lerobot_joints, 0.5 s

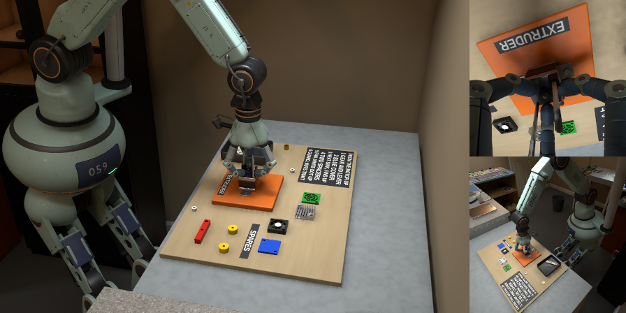R joints -16 32 103 -4 36 -46, 460 142 66, 1 0 -100, 41 91 1, 28, tips 0 -22 133, 19 11 133, -19 11 133. Torso joints 251. Base. Camera 1110 -698 717, -56 67 -49, 78 63 -3
{"j1.pos": -16.3, "j2.pos": 32.1, "j3.pos": 102.8, "j4.pos": -4.2, "j5.pos": 35.9, "j6.pos": -46.3, "grip.pos": 20, "thumb_x.pos": 0.0, "thumb_y.pos": -22.1, "thumb_z.pos": 132.7, "index_x.pos": 19.3, "index_y.pos": 10.9, "index_z.pos": 132.7, "middle_x.pos": -19.3, "middle_y.pos": 10.7, "middle_z.pos": 133.0, "t1.pos": 250.9, "forward.pos": 0.0, "left.pos": 0.0, "turn_left.pos": 0.0}

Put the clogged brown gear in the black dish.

{"j1.pos": -16.3, "j2.pos": 32.1, "j3.pos": 102.8, "j4.pos": -4.3, "j5.pos": 35.9, "j6.pos": -46.3, "grip.pos": 9, "thumb_x.pos": 0.0, "thumb_y.pos": -17.1, "thumb_z.pos": 132.7, "index_x.pos": 11.7, "index_y.pos": 6.5, "index_z.pos": 132.8, "middle_x.pos": -10.9, "middle_y.pos": 6.1, "middle_z.pos": 133.1, "t1.pos": 250.9, "forward.pos": -0.1, "left.pos": 0.0, "turn_left.pos": 0.0}
